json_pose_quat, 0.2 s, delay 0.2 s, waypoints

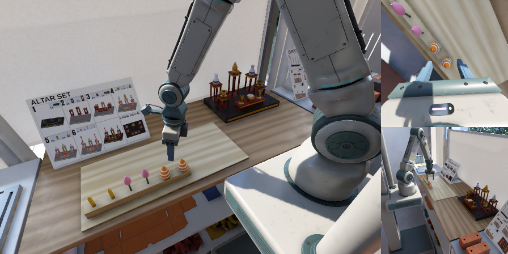R 363 299 142, 7 11 -99, 85 -52 0, 62. Base. Camera -99 413 587, 74 -30 -60, -41 -91 -6
{"arm": {"position": [0.363, 0.299, 0.142], "rotation": [0.031, -0.870, -0.489, -0.060], "gripper": 0.062}, "base": [0.000, 0.000, 0.000]}

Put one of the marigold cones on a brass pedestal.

{"arm": {"position": [0.348, 0.336, 0.118], "rotation": [0.036, -0.861, -0.504, -0.064]}, "base": [0.000, 0.000, -0.001]}
